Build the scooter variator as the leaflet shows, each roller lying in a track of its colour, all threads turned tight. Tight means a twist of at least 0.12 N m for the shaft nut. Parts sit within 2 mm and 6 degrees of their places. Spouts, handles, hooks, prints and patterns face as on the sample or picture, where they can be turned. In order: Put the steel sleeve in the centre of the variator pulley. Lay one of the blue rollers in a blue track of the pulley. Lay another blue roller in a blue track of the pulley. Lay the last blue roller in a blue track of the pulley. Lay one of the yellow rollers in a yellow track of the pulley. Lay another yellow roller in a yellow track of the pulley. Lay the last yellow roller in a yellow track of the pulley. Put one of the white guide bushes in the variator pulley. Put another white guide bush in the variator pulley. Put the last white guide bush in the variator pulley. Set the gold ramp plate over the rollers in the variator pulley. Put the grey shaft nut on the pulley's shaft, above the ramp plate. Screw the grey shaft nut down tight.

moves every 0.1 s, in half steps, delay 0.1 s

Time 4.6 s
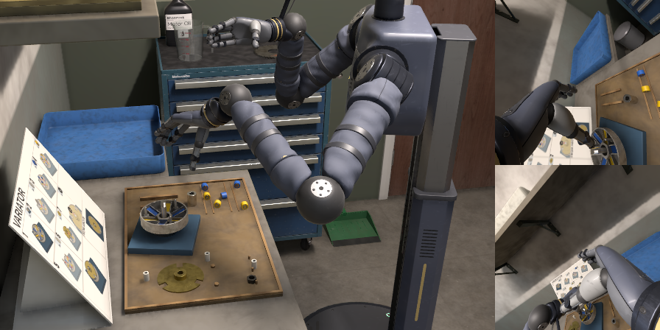C528 R491611626468511406406481530096t515488623i521606624m504606625r487607622l472604602e533679707 L459671585455588484556514418096t515512623i521394624m504394625r487393622l472396602e535657510

L516536542482540507500e495518515
L515530538484536507500e497516514
L514524533488530508500e498512512
L513520527491524506500e498510508
L510516520493520505500e499508506
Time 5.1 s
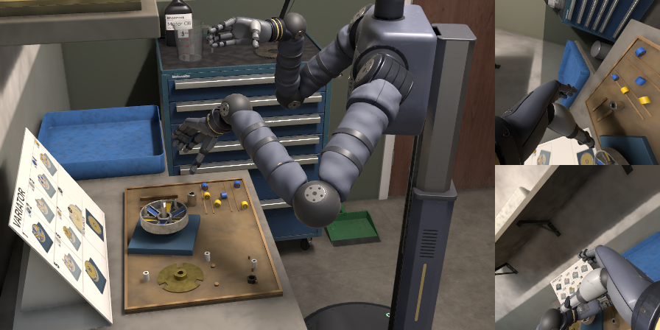C528 R491611626468511406406481530096t515488623i521606624m504606625r487607622l472604602e534679707 L463679596444582488524503403096t515512623i521394624m504394625r487393622l472396602e534662514

L507510516495514503500e499506504
L504504509498508502500e500504502
hold
L500500500
hold
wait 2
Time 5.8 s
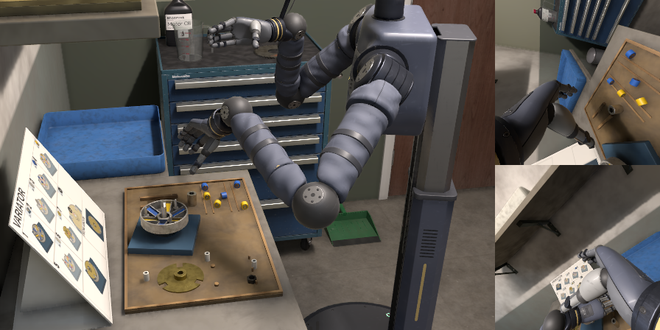C528 R491611626468511406406481530096t515488623i521606624m504606625r487607622l472604602e533679707 L464681599442581491515500401096t515512623i521394624m504394625r487393622l472396602e534664515

R500492500e500494500 L500492500e500492500
R500478500e500480500 L500478500e500478500
R502464500e500464500 L502462500e500464500
R502452500e494454499 L502452500e498456500
R502446500e491450496 L500446500e496454499
